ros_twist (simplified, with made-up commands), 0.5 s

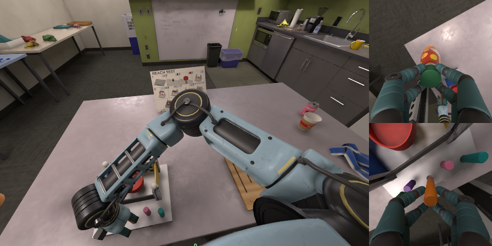R 288 117 867, 0 0 -100, -71 -70 0, 16, tips 19 -16 131, 19 17 132, -19 11 130, -19 -13 130. L 491 471 1146, 0 0 -100, 74 -67 0, 16, tips 19 16 130, 19 -16 130, -19 -12 130, -19 12 130. Base. Camera 128 -31 1425, 64 -31 -70, -43 -90 0

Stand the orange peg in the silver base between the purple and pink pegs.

right_twist: {linear: {x: 0.004, y: 0.003, z: -0.015}, angular: {x: -0.01, y: -0.01, z: 0.00}}
right_gripper: {position: 0.001}
right_thumb: {thumb_x: 0.000, thumb_y: 0.000, thumb_z: 0.000}
right_index: {index_x: 0.000, index_y: 0.002, index_z: 0.000}
right_middle: {middle_x: 0.000, middle_y: 0.000, middle_z: 0.000}
right_ring: {ring_x: 0.000, ring_y: -0.004, ring_z: 0.001}
left_twist: {linear: {x: 0.000, y: 0.000, z: 0.000}, angular: {x: 0.00, y: 0.00, z: 0.00}}
left_gripper: {position: 0.000}
left_thumb: {thumb_x: 0.000, thumb_y: 0.000, thumb_z: 0.000}
left_index: {index_x: 0.000, index_y: 0.000, index_z: 0.000}
left_middle: {middle_x: 0.000, middle_y: 0.000, middle_z: 0.000}
left_ring: {ring_x: 0.000, ring_y: 0.000, ring_z: -0.002}
cmd_vel: {linear: {x: 0.000, y: 0.000}, angular: {z: 0.000}}
